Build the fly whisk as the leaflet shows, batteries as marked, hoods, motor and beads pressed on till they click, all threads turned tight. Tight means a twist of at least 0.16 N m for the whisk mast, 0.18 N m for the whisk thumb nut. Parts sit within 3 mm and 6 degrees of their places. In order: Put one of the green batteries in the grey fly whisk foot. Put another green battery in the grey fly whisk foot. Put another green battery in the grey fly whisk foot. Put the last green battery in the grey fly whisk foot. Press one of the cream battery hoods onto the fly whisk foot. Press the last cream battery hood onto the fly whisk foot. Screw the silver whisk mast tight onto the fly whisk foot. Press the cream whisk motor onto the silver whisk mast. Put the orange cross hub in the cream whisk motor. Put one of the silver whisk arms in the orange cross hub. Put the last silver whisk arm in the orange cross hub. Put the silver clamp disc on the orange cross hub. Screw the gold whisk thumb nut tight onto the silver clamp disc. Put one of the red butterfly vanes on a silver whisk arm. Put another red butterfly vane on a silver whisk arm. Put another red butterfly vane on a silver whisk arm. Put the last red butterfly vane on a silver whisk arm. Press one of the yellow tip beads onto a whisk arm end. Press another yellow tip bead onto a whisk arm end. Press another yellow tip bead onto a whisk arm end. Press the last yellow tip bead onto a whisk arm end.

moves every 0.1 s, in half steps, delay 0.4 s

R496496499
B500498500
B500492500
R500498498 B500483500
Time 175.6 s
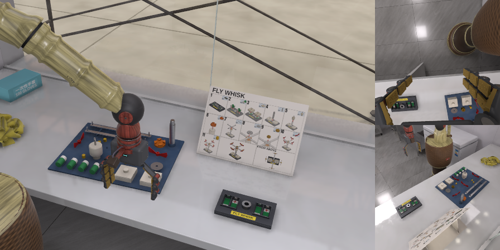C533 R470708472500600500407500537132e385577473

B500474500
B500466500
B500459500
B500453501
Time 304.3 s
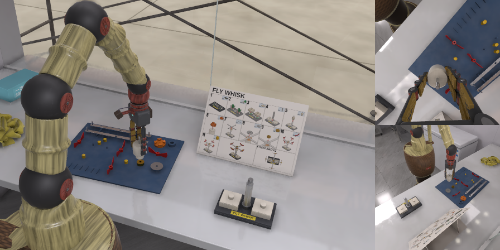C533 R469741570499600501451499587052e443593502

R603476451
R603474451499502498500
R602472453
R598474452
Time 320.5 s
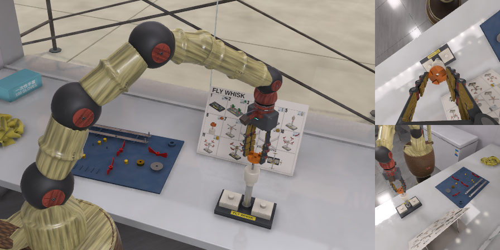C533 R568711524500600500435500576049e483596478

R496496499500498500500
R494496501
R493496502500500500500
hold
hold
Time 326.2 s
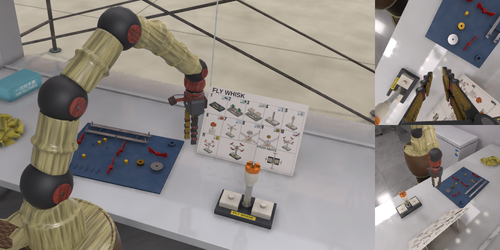C533 R514726569501600499472501596028e461595499

R417532568501520502500
R418532566502518500500
R418530566502518500500
R418530566502518500500
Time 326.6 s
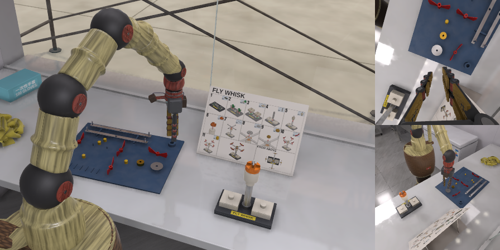C533 R496734583501600499485501599028e455600509

R418532566502520500500
R418534566504520501500
R418532566503518503500
R420530565501518502500
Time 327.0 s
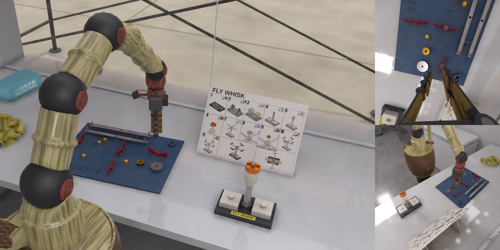C533 R478741598501600499500501600028e448607519

R425532562502518500500
R433536554502516500500
R452532538504510501500
R472524522504506501500
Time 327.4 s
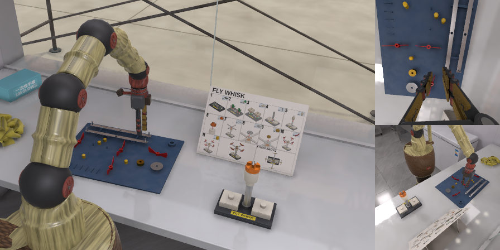C533 R460749612500600499514501599028e440615530

R490512508
R498506500
hold
hold
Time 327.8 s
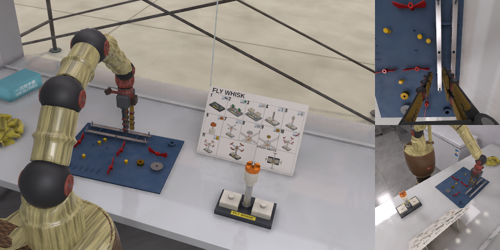C533 R446757624501600499524501597028e434626538

hold
hold
hold
R503496497
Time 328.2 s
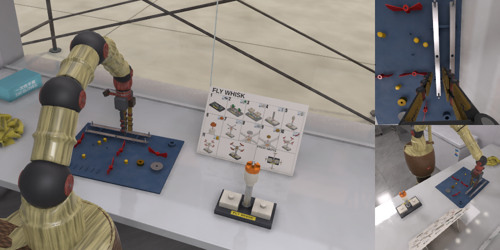C533 R445760625500600500526500597028e433627539

R505496495
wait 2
R500494498
hold
R500504498
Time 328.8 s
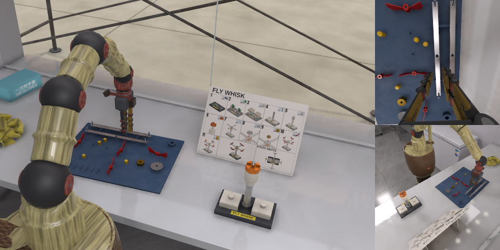C533 R445760625500600500526500597028e433627539

R500524498
R502540499
R502540499
R502526499
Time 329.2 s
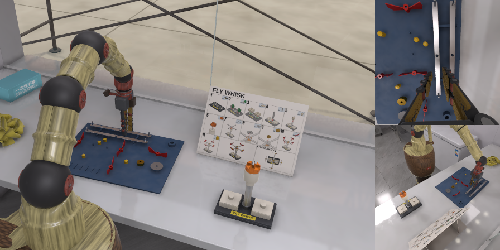C533 R445760625500600500526500597028e433627539

R501514496
R499504496
hold
hold
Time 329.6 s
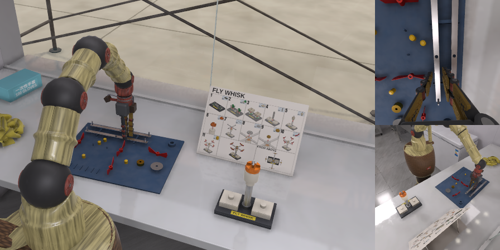C533 R445768626500600500526500597028e434632541

R500498498500500500478
hold
hold
hold
hold
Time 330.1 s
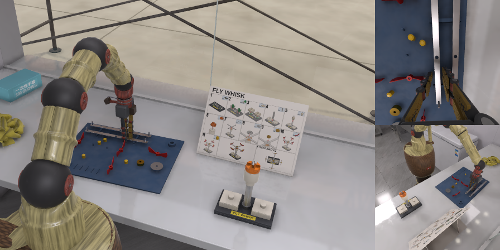C533 R445769625500600500526500597028e434633542

hold
hold
hold
hold
